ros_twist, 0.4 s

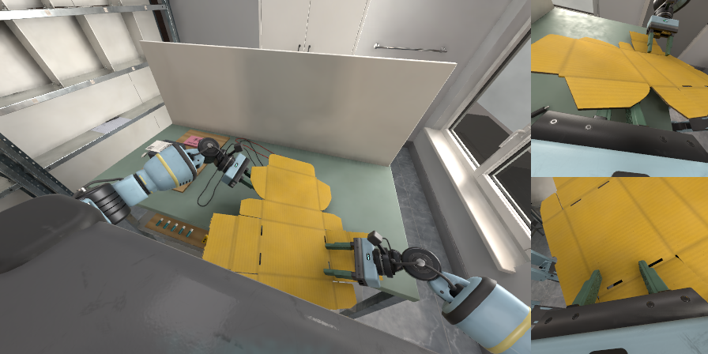R 363 -88 878, -4 86 -51, 100 4 -1, 66. L 503 187 955, 3 -84 -53, -100 0 -5, 21. Base. Camera 115 26 1425, 66 23 -71, 33 -94 0

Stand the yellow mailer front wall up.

right_twist: {linear: {x: 0.134, y: 0.152, z: 0.011}, angular: {x: -0.65, y: -0.06, z: -0.03}}
right_gripper: {position: 0.050}
left_twist: {linear: {x: -0.224, y: -0.045, z: -0.009}, angular: {x: 0.06, y: -0.31, z: 0.03}}
left_gripper: {position: 0.042}
cmd_vel: {linear: {x: 0.000, y: 0.000}, angular: {z: 0.000}}
